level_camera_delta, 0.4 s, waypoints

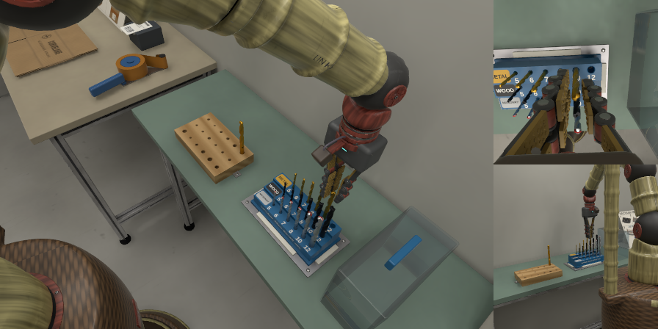R 184 548 377, 0 100 0, 60 0 -80, 14. Camera 1576, -1 77 64, 100 1 0

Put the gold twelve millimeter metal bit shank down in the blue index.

R500500500500500500502
